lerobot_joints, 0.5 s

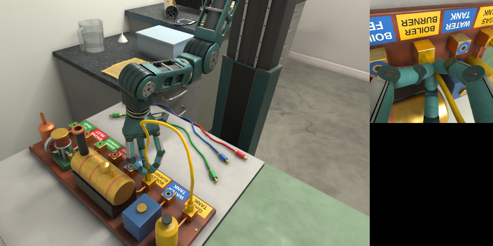R joints -8 26 76 -12 -110 -60, 536 103 84, 18 41 -89, 38 81 45, 1, tips 0 -5 149, 9 5 152, -10 6 151. Torso joints 832. Base. Camera 806 468 581, -59 -53 -61, -69 72 5
{"j1.pos": -8.5, "j2.pos": 26.3, "j3.pos": 75.9, "j4.pos": -11.5, "j5.pos": -109.6, "j6.pos": -59.8, "grip.pos": 1, "thumb_x.pos": 0.0, "thumb_y.pos": -4.9, "thumb_z.pos": 148.5, "index_x.pos": 9.3, "index_y.pos": 5.4, "index_z.pos": 151.9, "middle_x.pos": -9.5, "middle_y.pos": 5.5, "middle_z.pos": 151.5, "t1.pos": 832.2, "forward.pos": 0.0, "left.pos": 0.0, "turn_left.pos": 0.0}

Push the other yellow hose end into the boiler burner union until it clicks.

{"j1.pos": -8.6, "j2.pos": 25.7, "j3.pos": 77.1, "j4.pos": -11.8, "j5.pos": -109.6, "j6.pos": -59.7, "grip.pos": 4, "thumb_x.pos": 0.0, "thumb_y.pos": 0.1, "thumb_z.pos": 143.6, "index_x.pos": -7.7, "index_y.pos": -4.6, "index_z.pos": 138.0, "middle_x.pos": 7.4, "middle_y.pos": -4.4, "middle_z.pos": 138.5, "t1.pos": 832.7, "forward.pos": 0.0, "left.pos": 0.0, "turn_left.pos": 0.0}
